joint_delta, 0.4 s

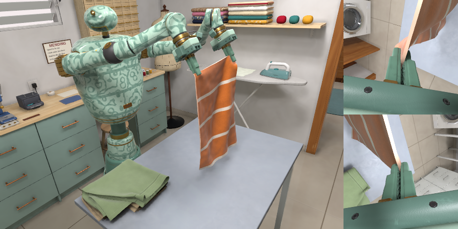R joints 103 -13 -52 27 79 -108 -22, 662 -2 1342, 52 1 -85, 85 0 52, 3. L joints 95 24 -52 60 93 -118 -25, 664 251 1343, 53 1 -85, -85 0 -53, 3. Torso joints 456. Base. Camera 1226 -702 1598, -64 63 -43, 72 70 -5

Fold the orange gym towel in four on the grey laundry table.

R498504500505501498501499 L501497499497499500501497 B474552542
